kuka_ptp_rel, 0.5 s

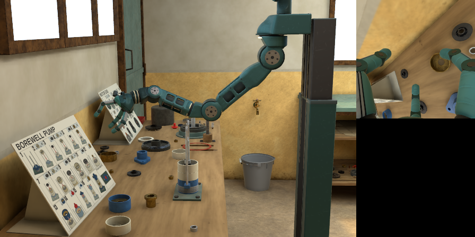R joints 1 42 71 38 -36 145, 786 70 168, 65 25 -72, -67 -25 -70, 104, tips 0 -61 152, 52 30 152, -52 30 152. Torso joints 591. Base. Camera 330 1911 565, 8 -98 -20, -100 -8 -2

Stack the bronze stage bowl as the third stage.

PTP_REL {A1 0.00, A2 -0.20, A3 -0.40, A4 0.50, A5 0.47, A6 -0.62}
GRIP(104.6)
SET_torso({t1 -47.2})
